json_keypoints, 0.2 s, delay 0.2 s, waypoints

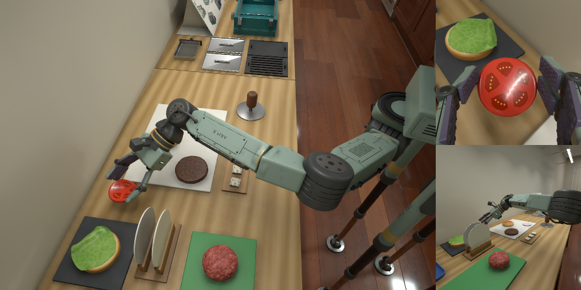R 826 433 99, 40 72 -56, 91 -41 11, 73. Base. Camera 422 703 729, 29 -60 -75, -91 -42 -1
{"arm": {"points": [778.6, 346.5, 166.5, 783.8, 452.4, 93.4, 868.3, 414.4, 103.9]}, "base": [0.0, 0.0, 0.000]}

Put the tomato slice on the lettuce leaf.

{"arm": {"points": [801.0, 391.2, 166.0, 775.9, 494.6, 93.6, 867.4, 483.1, 105.1]}, "base": [0.5, 0.0, 0.000]}
